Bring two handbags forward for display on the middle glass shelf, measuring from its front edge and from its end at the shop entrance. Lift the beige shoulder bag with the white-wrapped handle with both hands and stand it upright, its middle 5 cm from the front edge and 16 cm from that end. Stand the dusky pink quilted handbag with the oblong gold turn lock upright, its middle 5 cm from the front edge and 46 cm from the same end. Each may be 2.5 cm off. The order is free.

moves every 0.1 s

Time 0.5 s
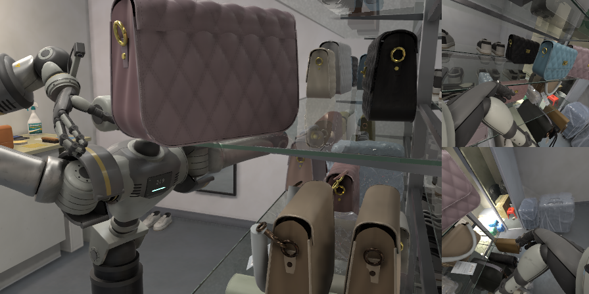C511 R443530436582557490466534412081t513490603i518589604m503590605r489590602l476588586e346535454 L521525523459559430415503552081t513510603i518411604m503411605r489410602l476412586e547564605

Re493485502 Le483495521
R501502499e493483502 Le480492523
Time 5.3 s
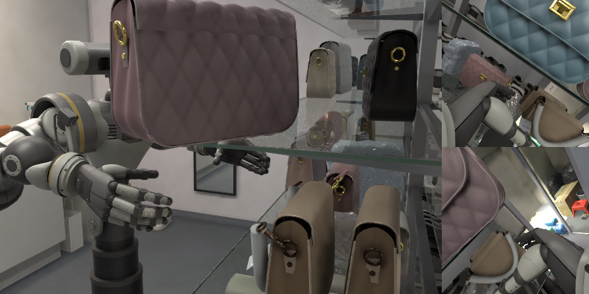C511 R479545387592515535533516407081t513490603i518589604m503590605r489590602l476588586e364562426 L511547441519524405402497480081t513510603i518411604m503410605r489410602l476412586e531536535

R522521470496493490500 L497516452491488501500e466488451
R522521472496493490500 L495515454491489502500e464498454
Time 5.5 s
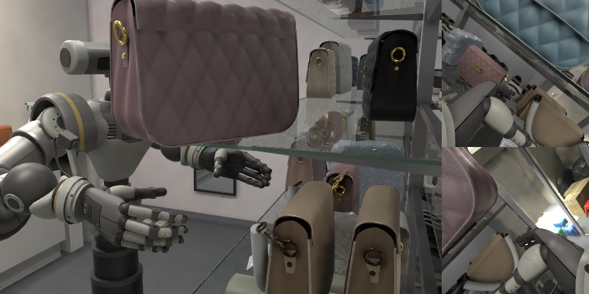C511 R484549381591509540539511409081t513490603i518589604m503590605r489590602l476588586e373571425 L510550431527518405404495471081t513510603i518411604m503410605r489410602l476412586e523533524

R518518478496494492500 L496512462492492502500e469503464
R513512485497496495500 L497508474494495501500e477504476
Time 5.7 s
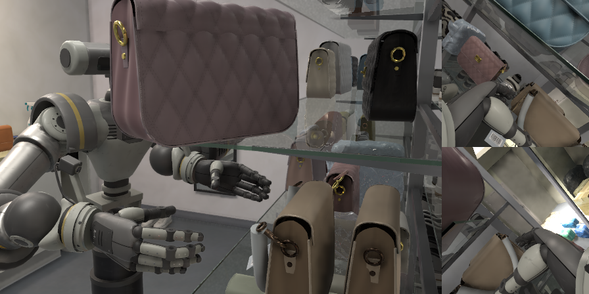C511 R488553376589504545545506411081t513490603i518589604m503590605r489590602l476588586e382578426 L509553422533512406406491466081t513510603i518411604m503410605r489410602l476412586e516534516

R507505493 L498504488497497500500
R502501498499500499500 L499501497
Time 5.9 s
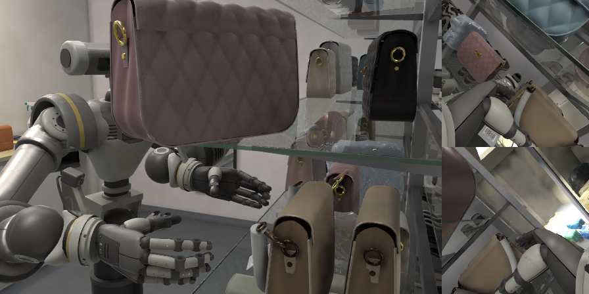C511 R490554374589503546546504411081t513490603i518589604m503590605r489590602l476588586e387579426 L509554418536509407407490464081t513510603i518411604m503410605r489410602l476412586e513534513

hold
hold
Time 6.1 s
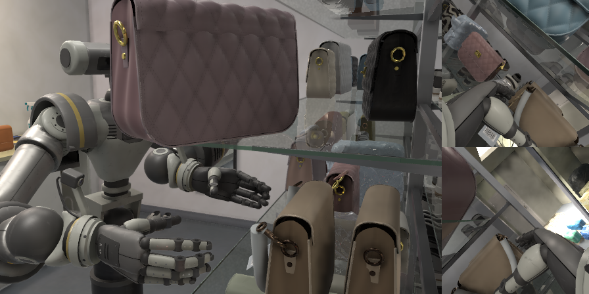C511 R490555374589503546546504411081t513490603i518589604m503590605r489590602l476588586e387580426 L509554418536509407407490463081t513510603i518411604m503410605r489410602l476412586e513534513

hold
hold
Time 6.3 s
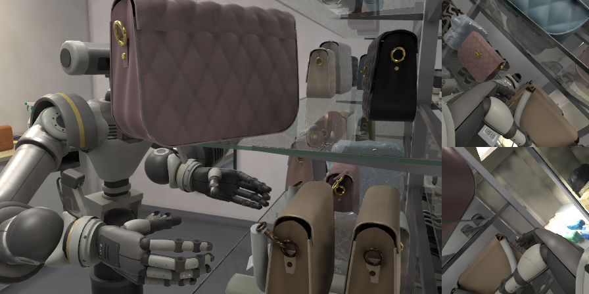C511 R490555374589503546546504411081t513490603i518589604m503590605r489590602l476588586e387580426 L509554418536510407407490463081t513510603i518411604m503410605r489410602l476412586e513534513

R509500496 L510500496
R521501491 L521501492
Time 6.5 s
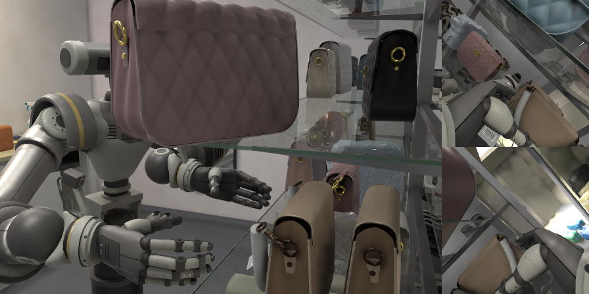C511 R491555373589503546546504411081t513490603i518589604m503590605r489590602l476588586e389580426 L510554418536510407407490464081t513510603i518411604m503410605r489410602l476412586e513534513

R533502487 L533502488
R539502485 L539502486e503499503
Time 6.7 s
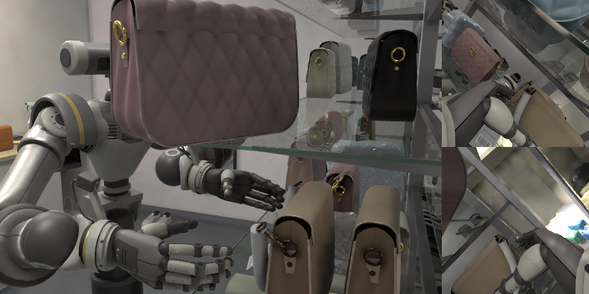C511 R498555370589503546546504411081t513490603i518589604m503590605r489590602l476588586e397579425 L517554415536510407407490463081t513510603i518411604m503410605r489410602l476412586e514535514

R539500485500500500500 L539501485
R534500488 L533500486
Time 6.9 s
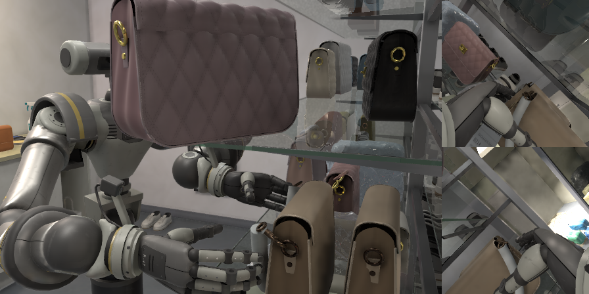C511 R506555367589503546546504411081t513490603i518589604m503590605r489590602l476588586e407576425 L526554412536510407407490463081t513510603i518411604m503410605r489410602l476412586e514535514

R523501496 L519501487
R513500505 L505500488
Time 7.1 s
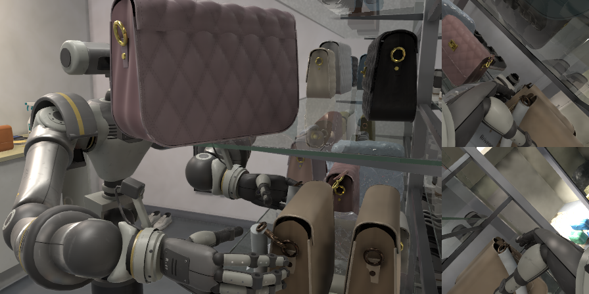C511 R512555366588503547546504412081t513490603i518589604m503590605r489590602l476588586e414574425 L531555409536510407407490464081t513510603i518411604m503410605r489410602l476412586e513536513

R506499509 L496499489
R504500512 L494499489
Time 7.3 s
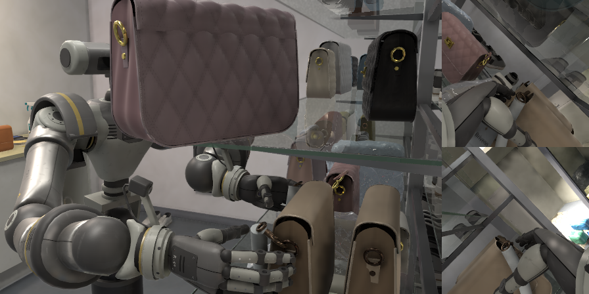C511 R514555368589503546546504411081t513490603i518589604m503590605r489590602l476588586e414575425 L530555406536510407407490464081t513510603i518411604m503410605r489410602l476412586e511536512

R504501512 L496500489
R504500511 L496500490
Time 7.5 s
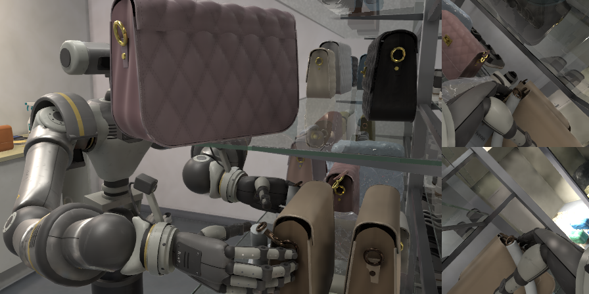C511 R515555370589503546546504411081t513490603i518589604m503590605r489590602l476588586e413576426 L530555404536510407408490463081t513510603i518410604m503409605r489410602l476412586e509537510

L496500493
R503500505m500497501 L496500496m500503501
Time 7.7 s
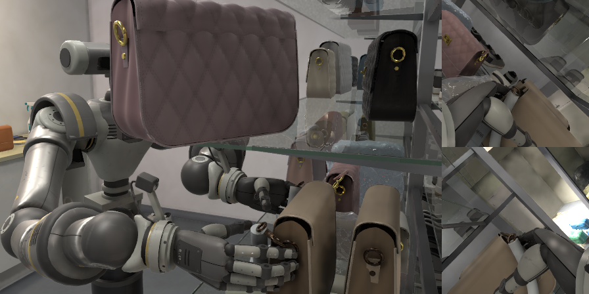C511 R515555371589503545545504411081t513490603i518592603m503593604r489592602l476588586e412577426 L529555403537510408408491462081t513510603i518408603m503406604r489408601l476412586e508537509

R503500504i500496501m500495501 Li500504502m500505502
Ri500496502r500498501 Li500505502m500506502r500503501
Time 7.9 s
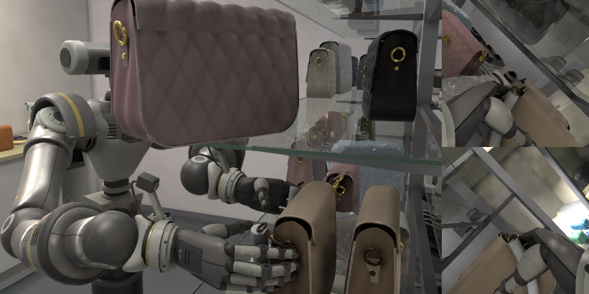C511 R515555371589503545545504411081t513490603i518592603m503594604r489592602l476588586e412577426 L529555403537510408408491462081t513510603i518408603m503406604r489408601l476412586e507537508

Ri500495502m500493502r500497501 Lm500507502
R499494506i500494502m500493502 L494494499i500506502m500508501r500504501
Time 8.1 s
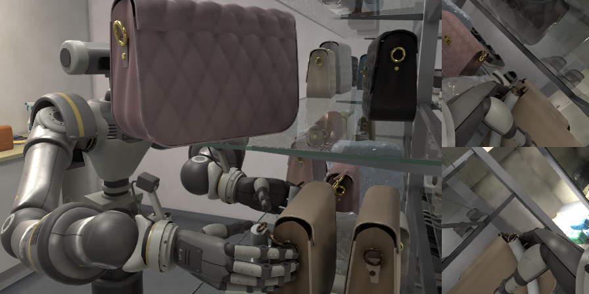C511 R515555371589503545545504411081t513490603i518592603m503594604r489592602l476588586e412577426 L529555403537510408408491462081t513510603i518408603m503407605r489408602l476412586e507537508

R494486509m500492502r500496501 L488487502m500508501
R485481514i501493502m501491502 L479482507i500506502m501509501e504492503
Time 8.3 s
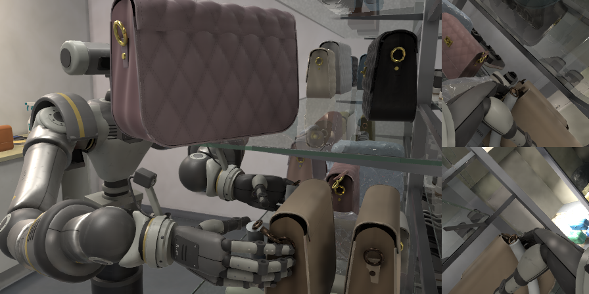C511 R513553372589503545544504410081t513490603i517591603m503593604r489592602l476588586e409576425 L528553404537510408408490462081t513510603i517409603m503408604r489409602l476412586e508535509

R476481519m501491502 L471481511i501506502r501503501e505493504
R471485522i501494502m501491502e461499497 L466484514i501507502m501509502r501503501
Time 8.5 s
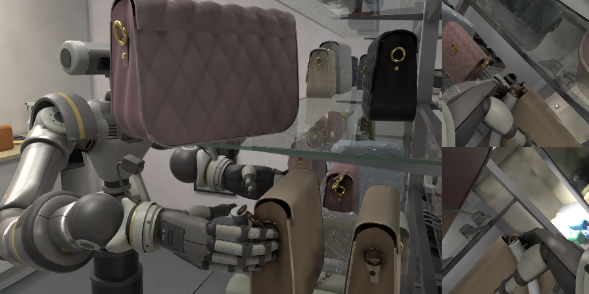C511 R508549375590503544544504410081t513490603i517590603m503592605r489591602l476588586e402576424 L523549407537510408408490462081t513511603i517409603m503408604r489409602l476412586e509534510

R470488522i501494502m501491502r501497501e459498499 L464487515
R469493523i501494502m501490502r501497501e460499502 L463492515m501509502r500503501
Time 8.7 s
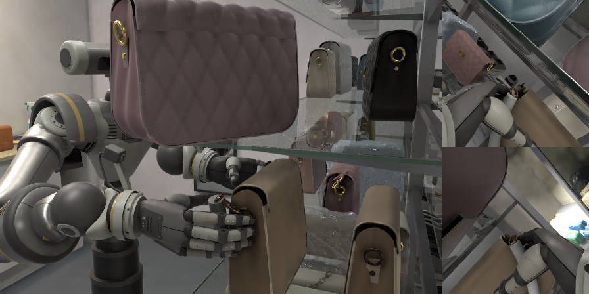C511 R501547378590503544544504410081t513490603i517590604m503592605r489590602l476588586e393575424 L516546411537510408408490462081t513510603i517410604m503409605r490410602l476412586e510532511

R470498523i501493502e461500504 L464497514i501507502m501509502r500503501
R474503520r500497501 L468503511m501510502
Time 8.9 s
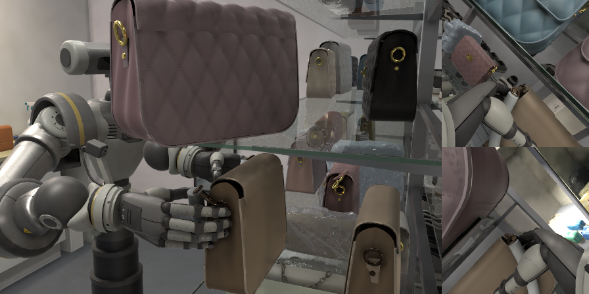C511 R494546382590504544544504410081t513490603i518590604m503591605r490590602l476588586e384575425 L509545415538510408408490462081t513510603i518410604m503409605r490410602l476412586e510531511

R479508517m501490502 L473509509
R488512514i501493502 L481513505
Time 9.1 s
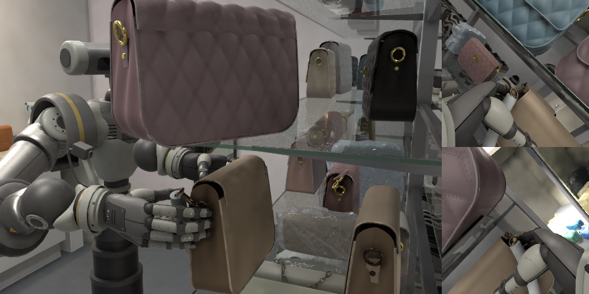C511 R488548385590503544544504410081t513490603i518589604m503591605r490590602l476588586e377575426 L503548417537510408408490462081t513510603i518410604m503409605r490410602l476412586e509532510

R496514510i501491503m501490502 L490514500i500508502m501510502
R502514507i501490503 L495514497m501511502
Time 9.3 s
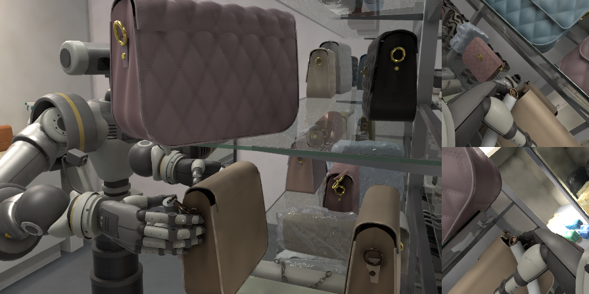C511 R487551386590503544544504410081t513489603i518589604m504591605r490590602l476588586e375577427 L502551418538510408408490461081t513510603i518410604m503409605r490410602l476412586e509533510

R504513506i501489503m500489502 L497514497i500509503
R503509506i501489503r500498500 L496509497i500511503
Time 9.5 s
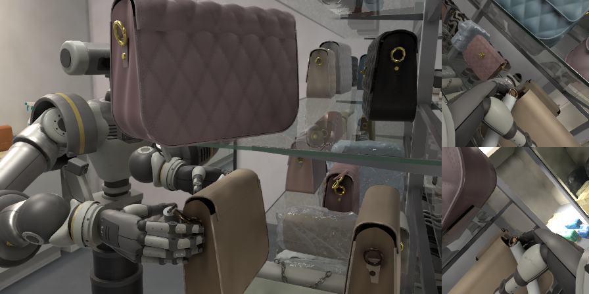C511 R487554386590503544544504410081t513489603i518589604m504591605r490589602l476588586e375578428 L502553418538510408408490461081t513510603i518410603m503409605r490410602l476412586e509535509

Ri500488503m500489501 Li500512503m500512502
Ri500488503r500499500 Li499512503
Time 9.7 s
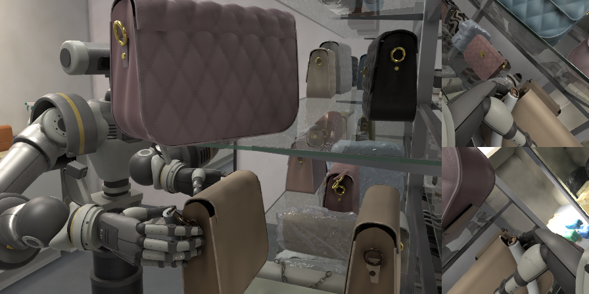C511 R486555386590503544544503410081t513489603i518588604m504590605r490589602l476588586e375579429 L502554418538510408408491461081t513511603i519411604m504410605r490410602l476412586e509535509

Ri500487503 Li499513503
Li499513503
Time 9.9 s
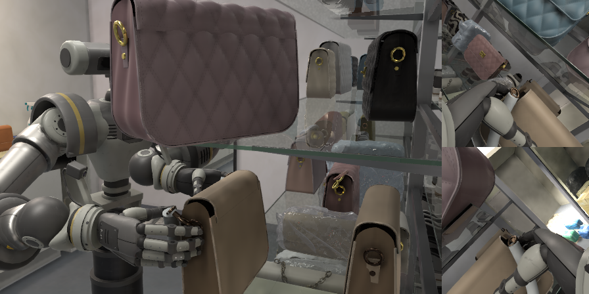C511 R486555385590503544544503410081t513489603i519588605m504589605r490589602l476588586e375579429 L502554418538510408408491461081t513511603i519412604m504410605r490411602l476412586e509535509

Rr499500500
Ri499488502
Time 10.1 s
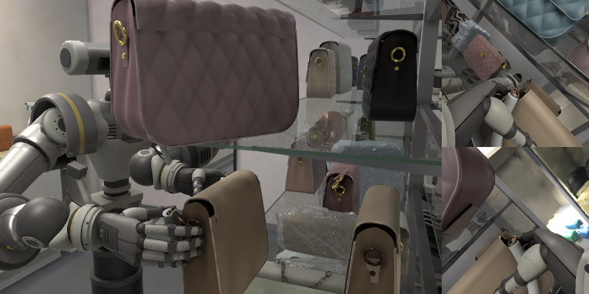C511 R486555386590503544544503410081t513489603i519588605m504589605r490589602l476588586e375579429 L502554418538510408408491461081t513511603i519412604m504410605r490411602l476412586e509535509

Rr500501500 Li498513503m499511501
Rm499491501r500501500 Lr499501500
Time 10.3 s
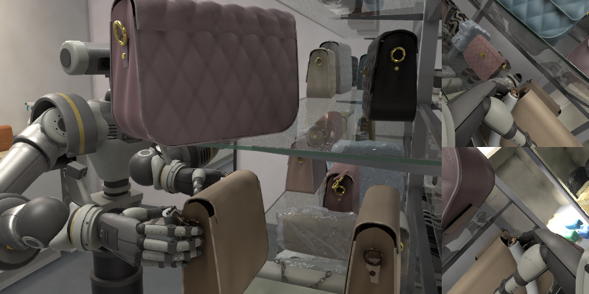C511 R486555385590503544544503410081t513489603i518587604m504589605r489589602l476588586e375579429 L502554418538510408408491461081t513511603i519412604m504410605r490411602l476412586e509535509

Ri499487503 Lm498511501
Ri499486503
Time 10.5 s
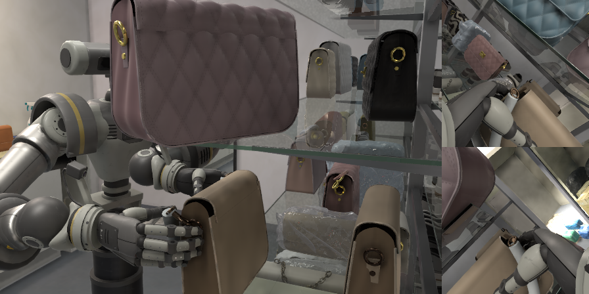C511 R486555386590503544544503410081t513489603i518588604m504589605r489590602l476588586e375579429 L502554418538510408408491461081t513511603i518412604m504411605r489411602l476412586e509535509

Ri499487503 Lr499500500
Ri499488503
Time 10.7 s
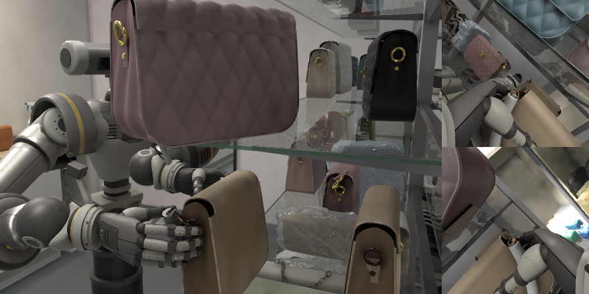C511 R486555386590503544544503410081t513489603i518588604m504589605r489590602l476588586e375579429 L502554418538510408408491461081t513511603i518412604m504411605r489411602l476412586e509535509

Rm499491502
R505502504 L498502497
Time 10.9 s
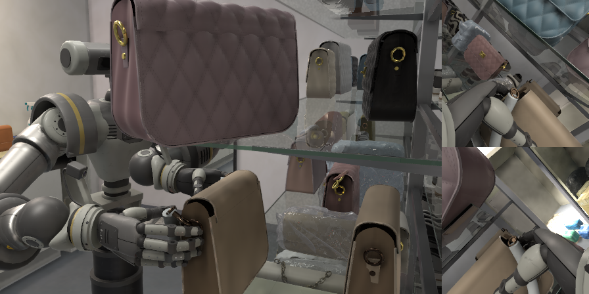C511 R486555386590503544544503410081t513489603i518588604m504589605r489590602l476588586e375579429 L502554418538510408408491461081t513511603i518412604m503411605r489411602l476412586e509535509

R507502499 L502502499
R507503494 L506502502r501499500
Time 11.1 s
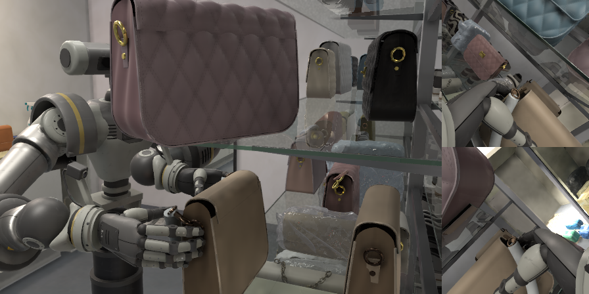C511 R487555385590503544544503410081t513489603i518586605m503587606r489590602l476588586e376579428 L503554419538510408408491462081t513511603i518414605m503413605r489411602l476412586e509535510

R505504490 L509504506m499508501
R497507490m499497500 L508507512500502502500m499504501
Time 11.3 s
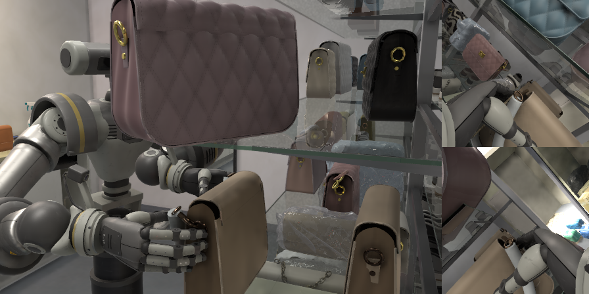C511 R488556382589503545545504411079t513489603i518580607m503582607r489590602l476588586e379580428 L505555420536510407408491463079t513511603i517420607m503419606r489410602l476412586e512535512

R486510491501500501500i499496500m500502499 L505512520501502503500m500497500e516498515
R475512500501503502500i500507499m501507499 L505515530503504506500i500493499m501492499e520486522
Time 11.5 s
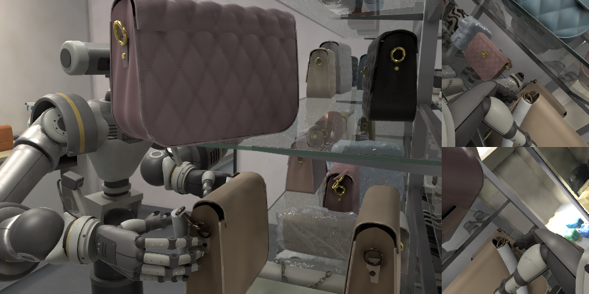C511 R486558380589503545545504411077t513489603i517576607m502582606r489590602l476588586e378581429 L506558424535511407407489464076t513511603i517424607m502419607r490410602l476412586e515535515

R465509516502504504500i501512497m501507499 L508516539506507511500i501488498m501492499e526475532
R467503532502504505500i501511497m500505499 L513515545508508513500i501489497m501494499e531481541
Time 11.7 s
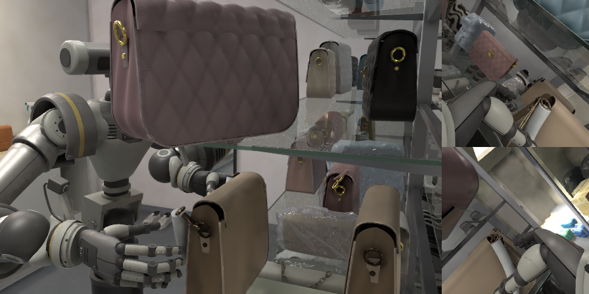C511 R481560382590504543543506410081t513489603i517581607m503586606r489590602l476588586e368579431 L507561429531515406407485467081t513511603i517420607m503415606r490410602l476412586e520530521

R479498544501503505500 L517514544508508513500i501494498e533492548
R493495546501501504500e461440500 L518511537506508511500e528497546
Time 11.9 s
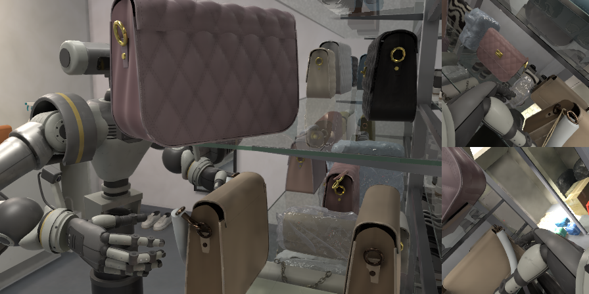C511 R473560392591508540539509408081t513489603i518585606m503589605r489590602l476588586e356569432 L511565442521525406407476473081t513511603i517415605m503411605r490410602l476412586e528528532

R502495542501498502500m500501500e480455498 L515507528503507507500i500496499
R506495537501497501500e495496502 L512505522502505505500
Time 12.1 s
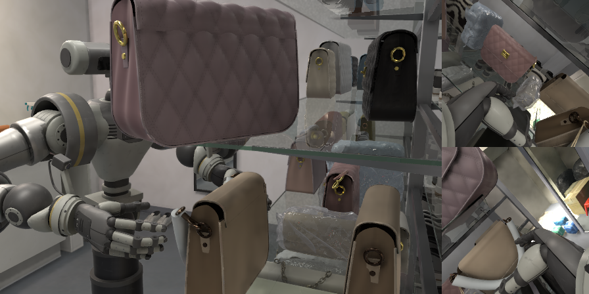C511 R473559402591510541540510409081t513489603i518585606m503589605r489590602l476588586e351558432 L514567448514529405407471477081t513511603i518414605m503411605r490410602l476412586e533527540

R508494536501498501500 L513503522502506504500
R512492542501498501500 L515500527501507503500
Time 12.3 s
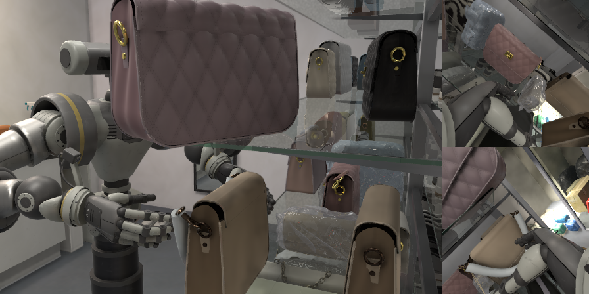C511 R475558410590510542541511410081t513489603i518585606m503590605r489590602l476588586e351564433 L516567453509531405407468481081t513511603i518411604m503410605r490410602l476412586e536527548

R517489547500498501500 L517497531499508503500
R521489548499498501500 L517495531497509502500
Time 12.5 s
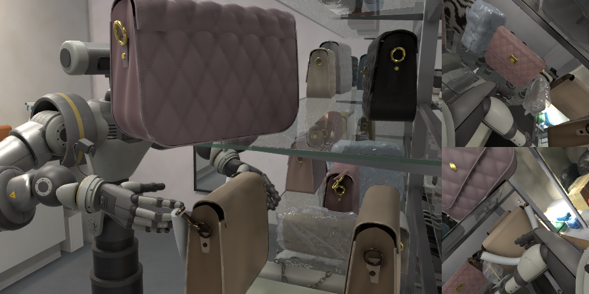C511 R479556420589511544543512410081t513489603i518585606m503590605r489590602l476588586e356573434 L520567460503530405407466486081t513511603i518411604m503410605r490410602l476412586e539527559

R525491546499498501500 L516494530496509500500
R528493544 L515493530495510499500
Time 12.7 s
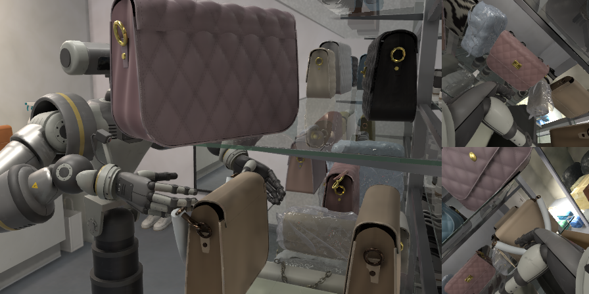C511 R484554430589512545544511411081t513489603i518585606m503590605r489590602l476588586e364581434 L523565466496527404406466494081t513511603i518411604m503410605r490410602l476412586e540529571

R530494539500499500500 L514493530494509499500
R530496533500500500500 L512493527494508499500e496524551
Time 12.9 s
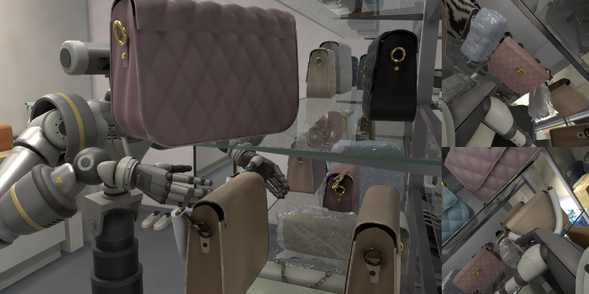C511 R490552439588512545544511411081t513489603i518585606m503590605r489590602l476588586e375588434 L526564473490523403406466502081t513511603i518411604m503410605r490410602l476412586e540530584

R529498527500501500500 L510494523495507499500e494541549
R534500524499503499500 L511493525494507498500e488548551
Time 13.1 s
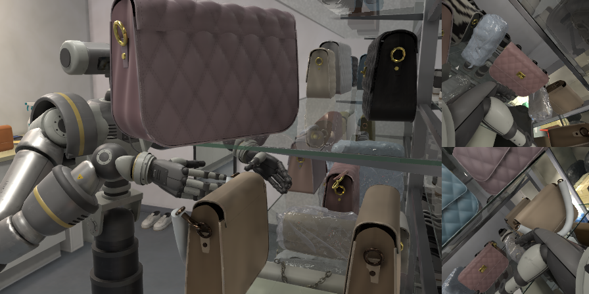C511 R497552445589512545543511411081t513489603i518585606m503590605r489590602l476588586e386592435 L528562478485519403406467508081t513511603i518411604m503410605r490410602l476412586e539539594

R542502523499505499500 L513491530492508497500e481541553
R546504521500507499500 L512490533491508496500e477529552
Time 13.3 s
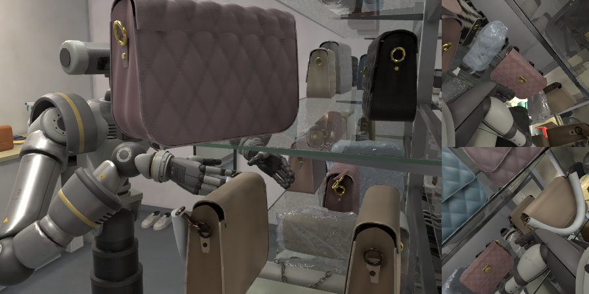C511 R506552450590512541540510409081t513489603i518585606m503590605r489590602l476588586e399597438 L531560484479514403406470516081t513511603i518411604m503410605r490410602l476412586e535548606

R547506516500508499500 L509491532491507496500e475521546
R541506512500508499500 L506492527492505497500e477516537
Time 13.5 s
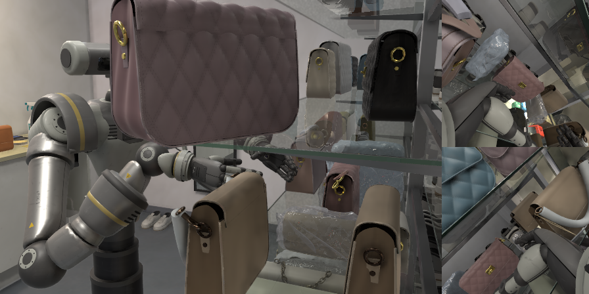C511 R516553453593511536535510407081t513489603i518585606m503590605r489590602l476588586e412601443 L533558491474509404406474523081t513511603i518411604m503410605r490410602l476412586e530553616

R530505509500506499500 L504494520494504498500e482510526
R518504505500504500500 L502497512496503498500e489505515
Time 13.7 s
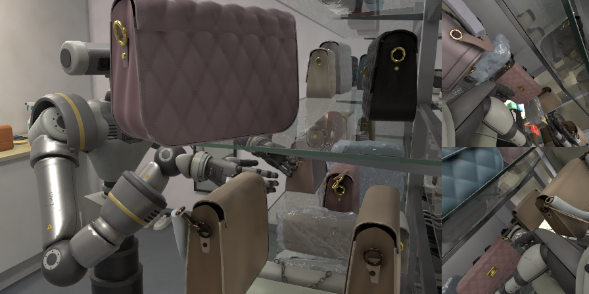C511 R524554456594510531531510405081t513489603i518585606m503590605r489590602l476588586e420602447 L533556496471505404407477527081t513511603i518411604m503410605r490410602l476412586e526555622

R507501501 L501498505498501499500e495502506
hold
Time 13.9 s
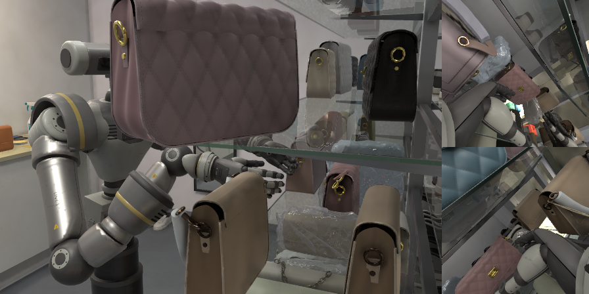C511 R526554456595510530529509405081t513489603i518585606m503590605r489590602l476588586e422602449 L534556498470504405407478528081t513511603i518411604m503410605r490410602l476412586e525555624

hold
hold
hold
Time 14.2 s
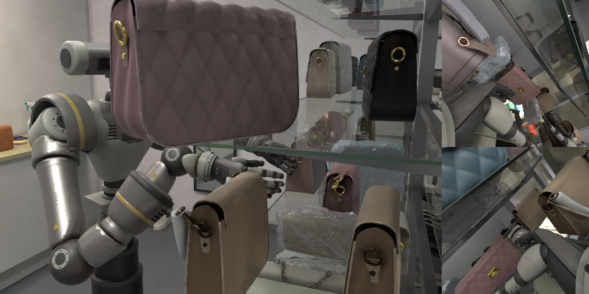C511 R525554456595510530529510405081t513489603i518585606m503590605r489590602l476588586e422602449 L534556498471503404407478528081t513511603i518411604m503410605r490410602l476412586e525556624

hold
R500501499 L500501499
R500501499
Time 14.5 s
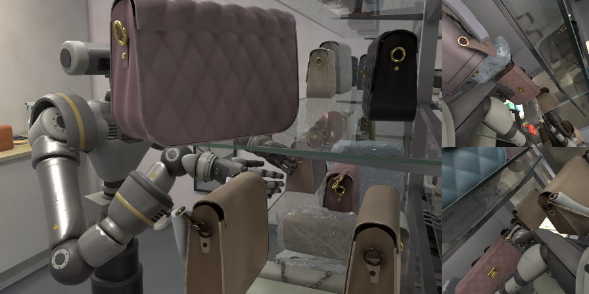C511 R525554456595510530529510405081t513489603i518585606m503590605r489590602l476588586e422602449 L534556497471503404407478528081t513511603i518411604m503410605r490410602l476412586e525556624

hold
hold
hold
